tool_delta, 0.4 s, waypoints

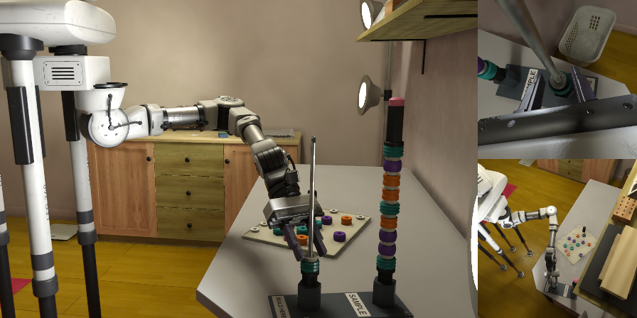R 141 375 854, 31 67 -67, -91 -1 -42, 43. Base. Camera 499, 0 21 98, 100 1 0

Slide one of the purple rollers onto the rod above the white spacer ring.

R467492452500500500500 B500500500
